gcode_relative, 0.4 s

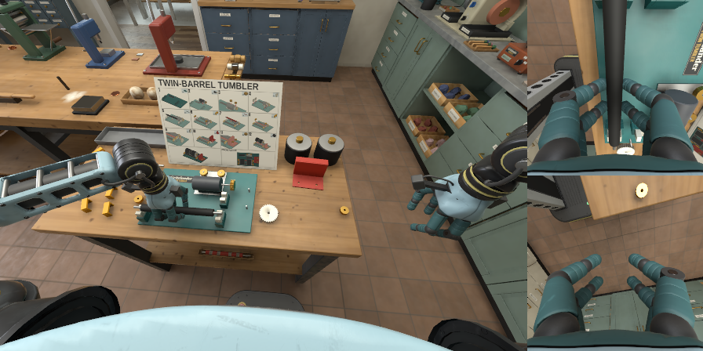R 325 -341 175, 0 0 -100, 98 -21 0, 35, tips 19 -26 131, 19 26 131, -19 26 131, -19 -26 131. L 349 275 74, 1 0 -100, 100 -1 1, 16, tips 18 15 131, 19 -17 131, -19 -17 131, -19 15 131. Base. Camera 125 6 582, 58 4 -81, 8 -100 0

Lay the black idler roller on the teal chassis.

T1 G91 G1 X0.0 Y0.0 Z0.0 A0.0 B0.0 C0.0 S34.9
T2 G91 G1 X0.1 Y-0.3 Z-6.0 A0.0 B0.0 C0.0 S0.6
